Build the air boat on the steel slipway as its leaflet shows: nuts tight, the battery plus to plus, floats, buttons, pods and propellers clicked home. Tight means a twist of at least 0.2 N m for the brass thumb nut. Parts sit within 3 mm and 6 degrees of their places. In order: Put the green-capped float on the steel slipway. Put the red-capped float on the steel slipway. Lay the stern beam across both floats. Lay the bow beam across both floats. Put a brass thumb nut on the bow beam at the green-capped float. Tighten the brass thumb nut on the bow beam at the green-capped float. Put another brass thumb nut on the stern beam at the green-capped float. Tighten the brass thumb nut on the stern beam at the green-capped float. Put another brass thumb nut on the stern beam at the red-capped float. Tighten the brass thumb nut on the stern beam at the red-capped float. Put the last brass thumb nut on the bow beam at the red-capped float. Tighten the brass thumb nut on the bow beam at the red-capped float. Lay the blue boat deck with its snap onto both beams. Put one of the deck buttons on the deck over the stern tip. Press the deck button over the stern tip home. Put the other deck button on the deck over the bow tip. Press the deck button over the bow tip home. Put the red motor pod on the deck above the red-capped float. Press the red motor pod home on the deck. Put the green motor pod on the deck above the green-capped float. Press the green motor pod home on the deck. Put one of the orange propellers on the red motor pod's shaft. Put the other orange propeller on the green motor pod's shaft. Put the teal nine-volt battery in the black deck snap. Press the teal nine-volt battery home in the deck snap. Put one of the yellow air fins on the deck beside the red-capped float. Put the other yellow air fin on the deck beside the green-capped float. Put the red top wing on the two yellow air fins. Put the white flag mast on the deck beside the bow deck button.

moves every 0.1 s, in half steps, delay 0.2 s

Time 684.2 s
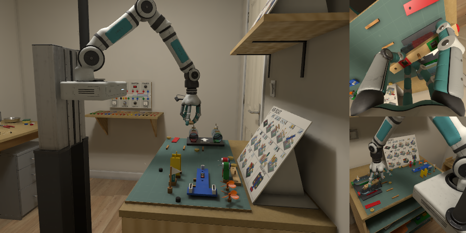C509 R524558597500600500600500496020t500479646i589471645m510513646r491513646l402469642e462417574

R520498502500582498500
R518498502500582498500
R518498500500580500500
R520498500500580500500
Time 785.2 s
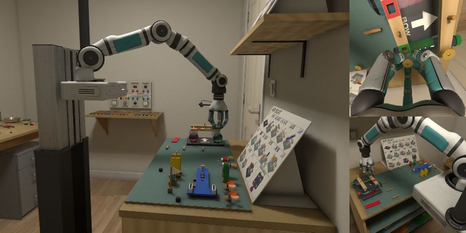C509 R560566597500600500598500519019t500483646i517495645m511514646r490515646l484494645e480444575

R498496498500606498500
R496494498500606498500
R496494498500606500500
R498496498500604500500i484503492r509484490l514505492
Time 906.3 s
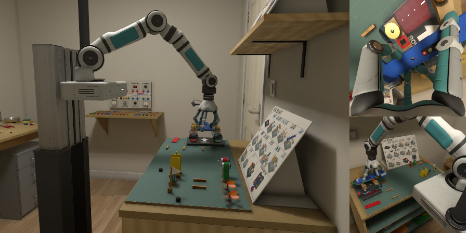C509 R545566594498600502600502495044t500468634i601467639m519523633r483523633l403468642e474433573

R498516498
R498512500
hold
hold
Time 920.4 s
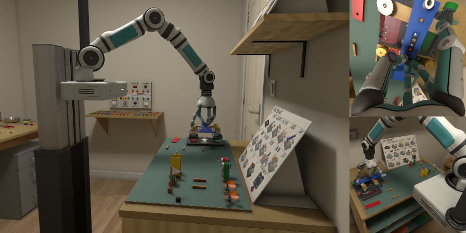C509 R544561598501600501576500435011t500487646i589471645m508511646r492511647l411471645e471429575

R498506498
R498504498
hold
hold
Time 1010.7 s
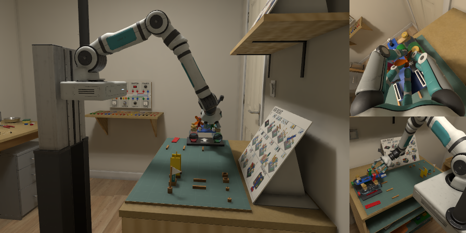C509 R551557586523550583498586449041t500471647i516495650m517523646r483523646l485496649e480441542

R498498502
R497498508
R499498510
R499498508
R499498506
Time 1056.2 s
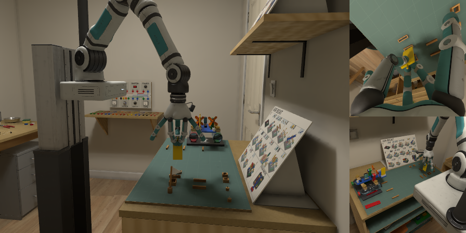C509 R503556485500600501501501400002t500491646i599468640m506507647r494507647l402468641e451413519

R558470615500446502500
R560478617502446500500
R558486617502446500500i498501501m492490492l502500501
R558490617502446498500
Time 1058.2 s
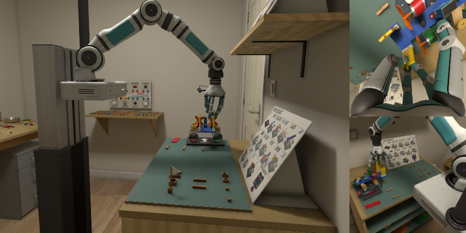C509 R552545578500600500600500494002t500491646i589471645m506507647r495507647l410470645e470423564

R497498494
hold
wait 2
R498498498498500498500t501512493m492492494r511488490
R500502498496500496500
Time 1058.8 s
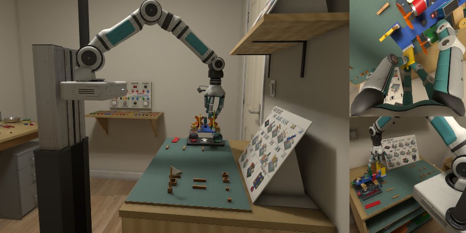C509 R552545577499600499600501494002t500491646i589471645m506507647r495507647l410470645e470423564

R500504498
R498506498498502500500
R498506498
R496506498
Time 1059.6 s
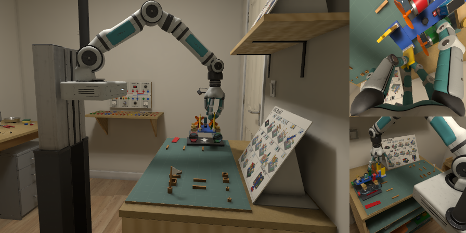C509 R552547577501600497600499493002t500492646i589471645m507508648r495508647l410470645e470424565

hold
hold
R496508498t501512493r511487489
R496516498t501512493
R498512498t501512493m492492494
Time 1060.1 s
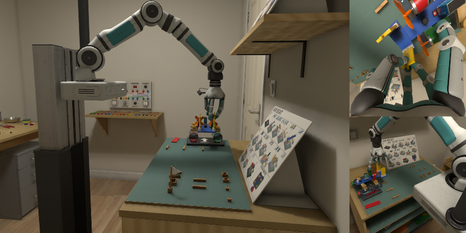C509 R552548577501600497600499493002t500492646i589471645m507508648r495507647l410470645e470424565

Rt501512493
Rt501512493
R496500500t501512493
Rt502512493
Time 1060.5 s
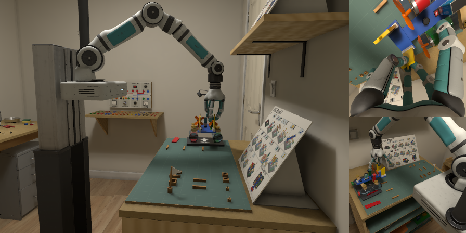C509 R552550577501600497600499493002t500492646i589471645m507508648r495508647l410470645e471426565

Rt502512492
R498500498t501506496m496496497r506493495
Rt500500501m500499500r500499500
Rt500499500m500501500r500501500
Rm500501500r500501500
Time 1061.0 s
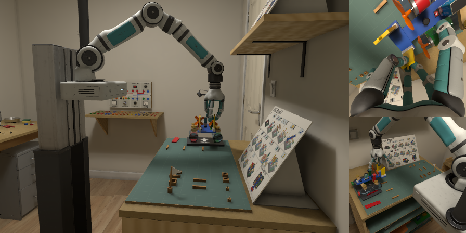C509 R552550577501600497600499493003t500492646i589471645m507508648r495508647l410470645e471426565

Rt500500499m500501499r500501499
Rt500499499m501501499r500501499
Rt500495499i502500499m503504499r497503499l498500499
Rt500490500i511496494m504506499r495506499l488496493
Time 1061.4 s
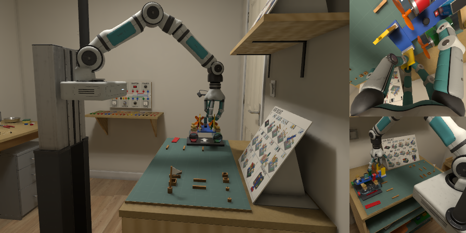C509 R552550577501600497600499493007t500490646i589471645m508510648r494510648l410470645e471426565

Ri516495491m503505500r496505500l487496492
Rt500496501i513496492m501503500l487496492
Ri512496491l489496491
Ri509497492l490497492
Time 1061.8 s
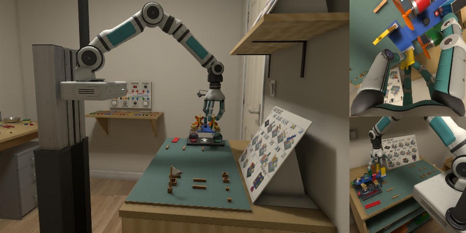C509 R552550577501600497600499493021t500481646i601467639m511515647r490514647l400467639e471426565

Ri507498494l496499496
Rl496499497
Ri502499498l496499497
hold
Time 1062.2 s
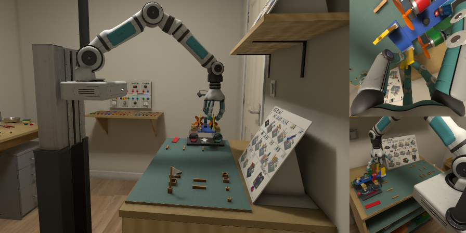C509 R552550577501600497600499493021t500481646i611464630m511515647r489515647l391464632e471426565

hold
R498478498
R498458498
R496450498
R496456500l498499498
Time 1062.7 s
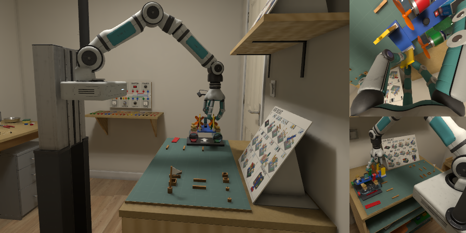C509 R552549577501600497600499493021t500481646i612463629m511515647r489515647l388464630e471425565

R498472500
R498490498
hold
hold
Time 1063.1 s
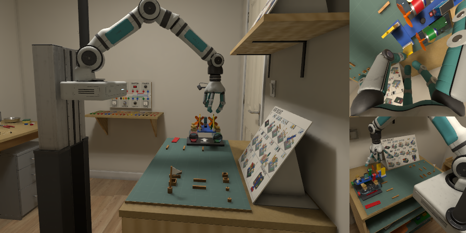C509 R552540577501600497600499493021t500481646i612463629m511515647r489515647l388463630e468421564

hold
Rt500490504m506508503r494508503
Rt500467508m520527507r480527507l501500500
Rt500446505m533545504r467545504
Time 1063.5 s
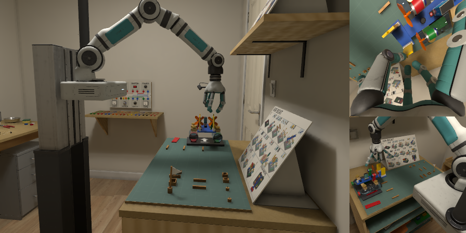C509 R552540577501600497600499493022t500481646i612463629m511515647r489515647l387463629e468421564

Rt500444496m534547497r466547497
Rt500459492m525535493r475535493
Rl499500500
Rl500500501
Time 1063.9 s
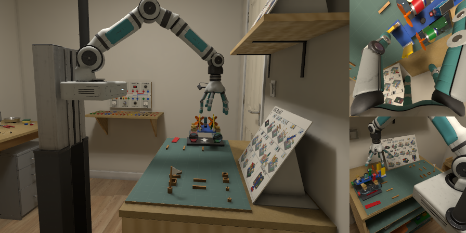C509 R552540577501600497600499493135t500423651i612463629m544560652r456560652l388463629e468421564

Rl500500501
Rt500501500
R494496501t500506500m499499499r501499499
R476490520t500511500m497496499r503496499
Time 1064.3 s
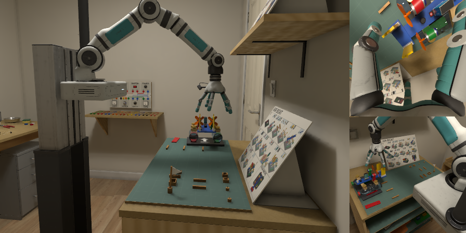C509 R552540577501600497600499493158t500409646i612463629m553573647r447573647l387463629e468421564

R451482541500502500500t500512500m495493500r505493500
R425486564502506500500t500510500m494492500r505492500
R409492579502508500500t500507500m494492500r506492500
R402500584502506500500t500505500m494492500r506492500
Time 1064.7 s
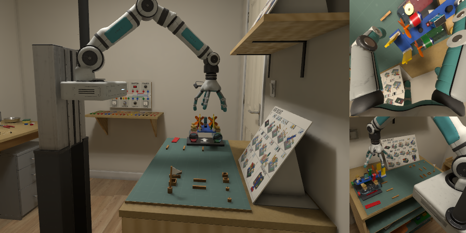C509 R546538584501600497600499492147t500422647i612463629m549567647r452567647l389464631e464418566

R402508586502506500500t500504500m494491500r506491500
R402518584502506502500t500504500m494491500r506491500
R407530582502506502500t500506500m494491500r507491500
R413552575502506502500t500507500m494491500r507491500
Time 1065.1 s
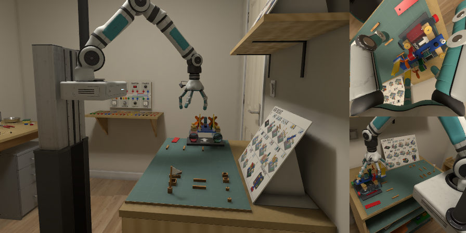C509 R525539603501600498599499486125t500429647i612463629m541557647r459557647l389464631e454410573

R422572566502506500500t500507500m493491500r507491500
R440594550502506500500t500507500m493491500r507490500
R458608534502504500500t500508500m493491500r507490500
R476604518502504500500t500508500m493491500r507490499
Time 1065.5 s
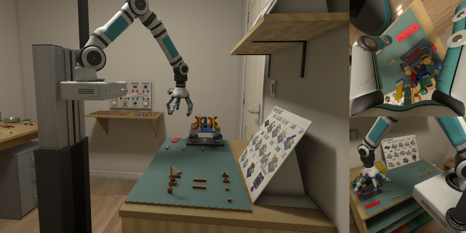C509 R507553619501600498598499482102t500437647i612463629m534546647r467546647l389464631e451411583

R489588507t500508500m493490495r507490494
R494562499t500509500m493490491r507491491
R496536498502500500500t500510500m493491488r506491488
R498514498t500511496m494492490r506492491
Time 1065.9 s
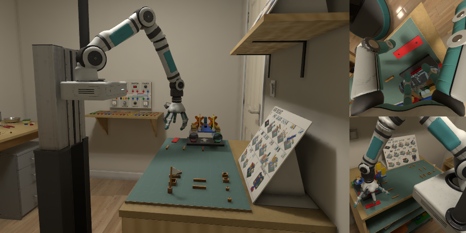C509 R503574623500600499598500479075t500447647i612463629m525534644r476533643l389464631e458423593

Rt500511492m498497494r502497494
Rt500511489m498497497r502497498
Rt500510489
Rt500507496r501499500
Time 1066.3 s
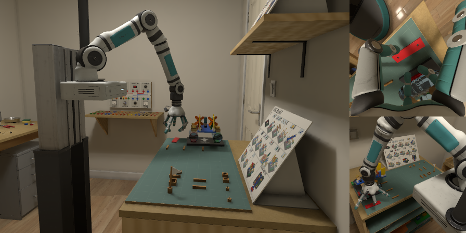C509 R503578623500600499598500479052t500461641i612463629m519526633r482525633l389464631e460427594

Rt500500502i498501502m498497499r502497499l500500499
Rt500496503i501500500m500499500r500499500l498500498
Rt500500497m500499500
R498500500t500503496r500501500
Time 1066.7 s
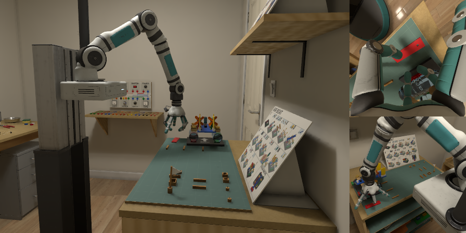C509 R503578623500600499598500479044t500467636i612463630m517523632r483523632l390464632e460427594

R498520498t500505496i498501502m498498499r502498499l498499498
R496544498502502500500t500502499i499500500m500500501r500501500l497499497
R496554498i499500501m499500500r501499500
R498550498t500503498i497501503m498497499r502497499l499500499
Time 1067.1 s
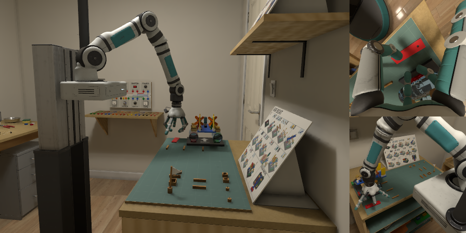C509 R503581623500600500598500479041t500470633i612464630m517522632r484522632l390465632e461428594

R498538498t500506496i494502505m496495496r504495497l503501502
R498528498t500498501i501500499m501501501r499502501l498499498
R498514500t500499502i503499497l495498495
Rt500498502r497504502l496499496
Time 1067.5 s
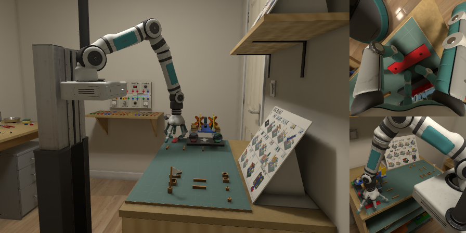C509 R503591623499600500598501478034t500474630i608465633m514519630r486519630l394466635e466436597

R496498498l496499497
Rl498499498
R498498498l495498495
Rt500503500m498498500r501498500
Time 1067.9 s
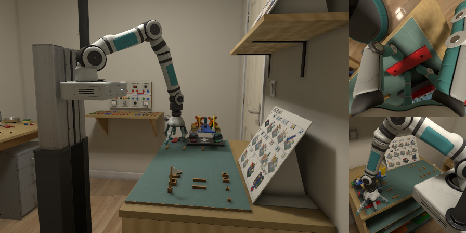C509 R503593623500600500598500479041t500471632i612463629m517523633r483523632l392465634e466438597

Rt500505500m497496500r503496500
hold
Rt500504500m497496499r503496500
Rt500504501m497496500r503496500
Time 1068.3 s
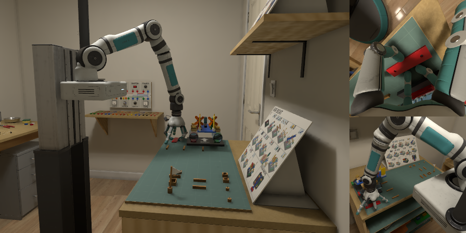C509 R503593623500600500598500478035t500475632i612463629m515521633r485521633l392465633e466438597

Rt500504500m497496500r503496500
Rt500501499m499498499r501498499
Rt500504496i496501504m498496496r502496496l498500499
Rt500507494i494502505m496493494r504493494l502501501
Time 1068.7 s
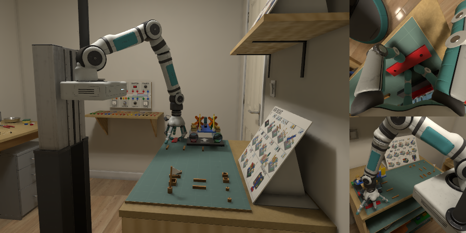C509 R503592623500600500598500479030t500477633i612463629m513519634r487519634l391465633e466438597

Ri494502505l505502504
R498494498t500508496i494502505r503493496l506502505
R498480498500502500500t500508495i494502505m497492495l506502505
R498460498500506500500i494502505m499492496r501493496l506502504
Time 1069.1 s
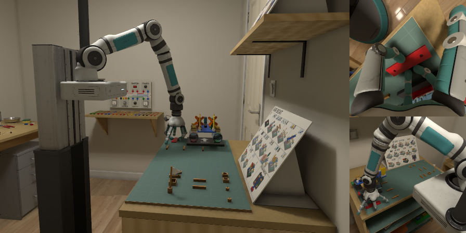C509 R503592623500600500598500479029t500477632i607465634m512519632r488519632l394466635e466438597

R500434498500514498500t500509494i494502504r500493497
R500412496500522500500i495502503l504501502
R505392490500530500500m500492497l505501503
R512382481500536500500i495502503m501492497l506502504
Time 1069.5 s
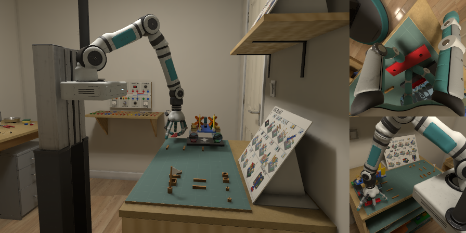C509 R503582623500600500596500471028t500476633i600467640m511518632r489518632l401468640e463431595

R523382470500540500500
R537392458500544502500i495502503r499493497
R551410441500550502500
R562428426498558500500m502492496r498493497l500500499
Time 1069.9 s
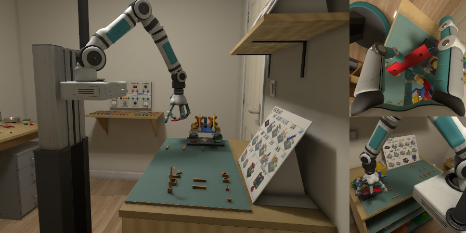C509 R507557618500600501584500446028t500476633i595469643m511518632r489518632l407470644e454415586

R570448415498564500500
R576466412500566500500
R578480408500566500500t500510493i499500500m502492497r498493497l503501501
R576488410498566500500
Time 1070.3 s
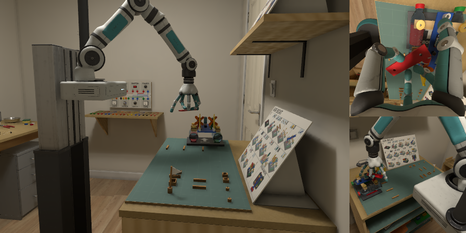C509 R522543601500600500552500414028t500476633i592470644m511518632r488518632l408470644e452410575

R570494415498560500500
R558498430498550500500i498501501m502492497
R539504452500534498500
R521508472500520498500
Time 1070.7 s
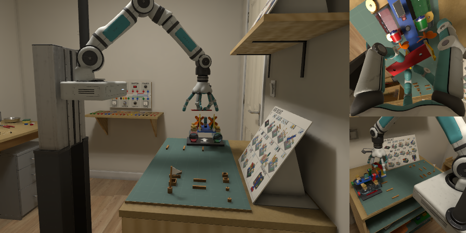C509 R538541583499600500507500400028t500476633i591471644m512518632r488518632l410471645e460413567

R507504487
R500500496498502498500
hold
hold
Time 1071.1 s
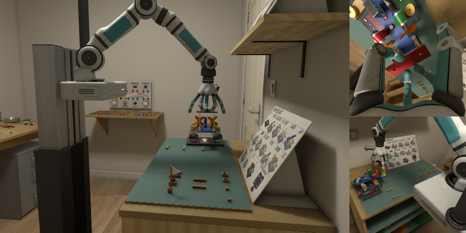C509 R543543577500600500493500400029t500476633i590471645m513517633r487518632l410471645e464416564

R498498496500500500500
R497500494498500502500t500511492m501492497r499493498
R497504494
R496506498
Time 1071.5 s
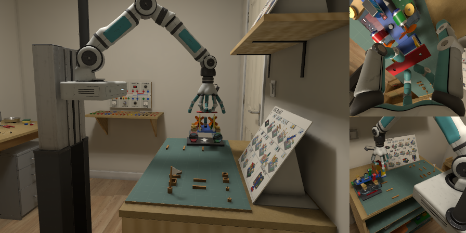C509 R542543577500600499493499400029t500476633i590471645m513517633r487518632l410471645e463416564

R498506498
R498504498
R496504498
R496504498
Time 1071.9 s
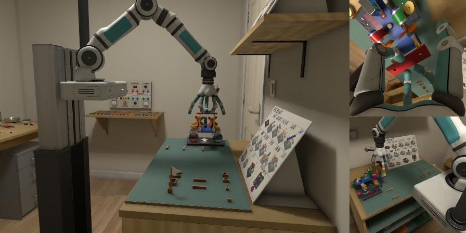C509 R542544577499600499493499400030t500476633i590471645m514518633r486518633l410471645e464417564

hold
hold
hold
R498506498
R498512498
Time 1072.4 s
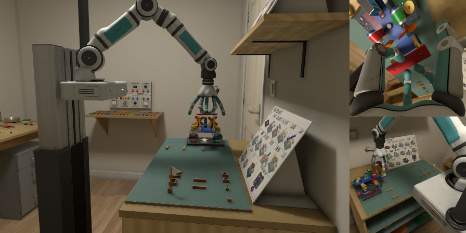C509 R542545577499600499493499400030t500476633i590471645m514518633r486518634l410471645e465418564

hold
hold
hold
Rt500508494m499494497r500495497
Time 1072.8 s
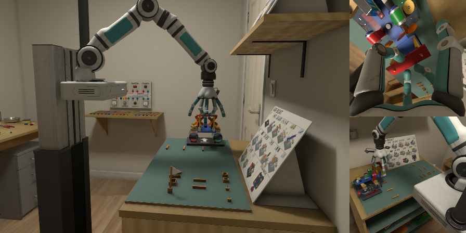C509 R543547577499600499493499400030t500476633i590471645m514518634r486518634l410471645e466419564

Rt500503498m500498499r500498499
Rt500499500m501500500r500501500
Rm501501500
Rt500498500r499501500
Rt500497500i505498497m502503500r498503500l495498497
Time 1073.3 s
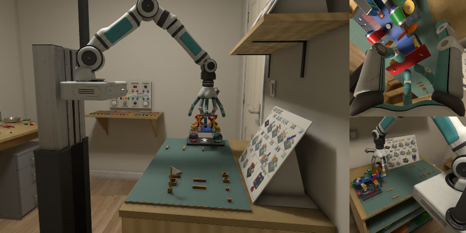C509 R542547577499600499493499400030t500476633i590471645m514518634r486518634l410471645e466419564

Rt500495500i513495492m503505500r496505500l488496493
Rt500497500i515495490m503505499r497504499l487496492
Ri513496491m501503499l485495490
Ri510497493l488496492
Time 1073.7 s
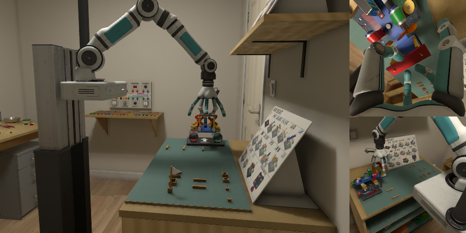C509 R542547577499600499493499400037t500473633i594470643m516520634r484521633l406469642e466419564

Ri507498495r500501500l491497493
Ri506498495l495498496
hold
hold
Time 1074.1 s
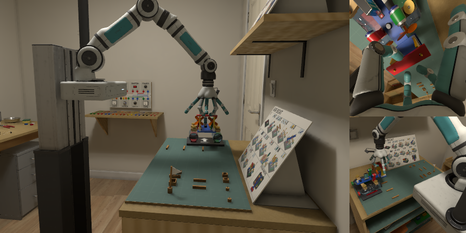C509 R542547577499600499493499400042t500471633i609465632m517523633r483523633l390464632e466419564

R498484498
R498472498
R496478498
R496492498
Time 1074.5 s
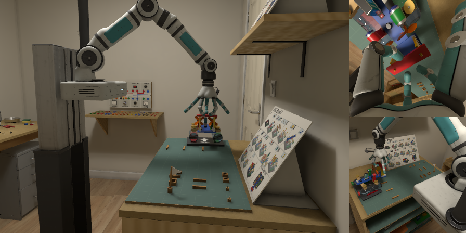C509 R542546577499600499493499400042t500471633i612464629m517523633r483523633l387463629e465418564

hold
hold
hold
Rt500493506m504506506r496506506
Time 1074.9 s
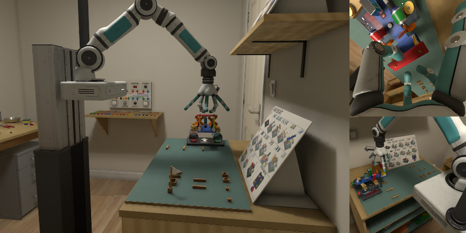C509 R542543577499600499493499400042t500471633i613464629m517523633r483523633l387463629e464417564

Rt500479512m515521515r485521515
Rt500454515m526536515r474535515
Rt500450508m530541507r470541507
Rt500463501m520528501r480528501
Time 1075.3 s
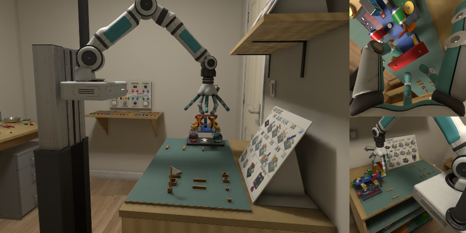C509 R542543577499600499493499400071t500457643i613464629m526535644r474536644l387463629e464417564

Rt500481497m512517497r488517497
hold
hold
hold
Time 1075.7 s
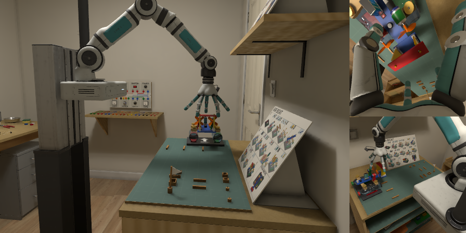C509 R542543577499600499493499400158t500411647i613464629m551571647r449571648l387463629e464417564

R489484475500506500500t500506500m499499500r501499500
R480472446500512500500t500510500m497496500r503496500
R469472412500516500500t500512500m495493500r505493500
R460482389500518502500t500510500m494492500r506492500
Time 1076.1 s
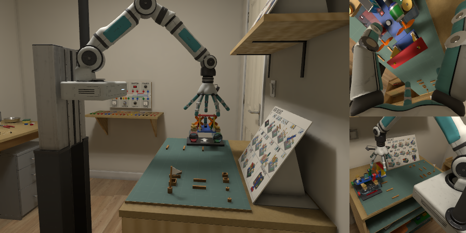C509 R541541573499600499490498401158t500414647i613464629m552572647r448572647l388463629e463416563

R457488379500520502500t500507500m494491500r506492500
R457492377500522500500t500505500m494491500r506492500
R457494377498522500500t500504500m494491500r506492500
R457496377498522502500t500504500m494491500r506491500
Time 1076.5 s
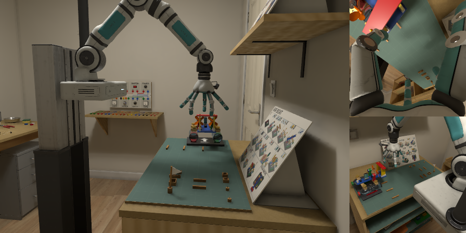C509 R533538549499600499476499403135t500426647i613464629m544561647r455562647l388463629e457409553

R457498377498522502500t500506500m494491500r506491500
R457500377498522502500t500507500m493491500r506491500
R457500379500522502500t500507500m493491500r506491500
R457502379500522502500t500507500m493491500r507491500
